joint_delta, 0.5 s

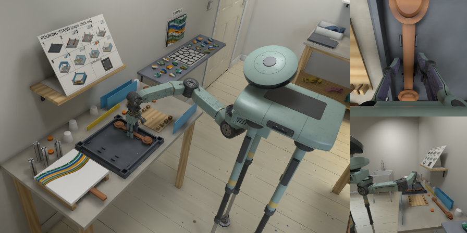R joints 20 100 -91 87 -80 90 -112, 743 232 849, 0 0 -100, 0 100 0, 42. Torso joints 610. Base. Camera -93 1327 2085, 36 -70 -62, -84 -54 11

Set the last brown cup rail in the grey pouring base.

R528535531515527527519500 B500500500
